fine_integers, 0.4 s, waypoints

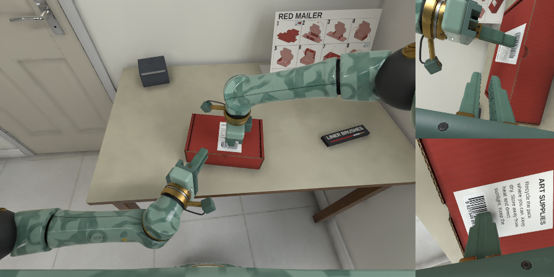R 490 -76 85, 1 0 -100, 99 -11 1, 0. L 411 13 137, 89 -44 -13, -15 0 -99, 12. Base. Head 0 55. Camera 128 0 619, 57 0 -82, 0 -100 0
49009,-7605,8507,23316,20954,54,0,41063,1330,13717,-10948,16385,-14947,1238,0,0,0,3,9590

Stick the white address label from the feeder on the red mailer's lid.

48958,-7659,9507,23341,20995,1,0,41032,2370,14827,-10954,16390,-14947,1274,18,-5,2,33,9596
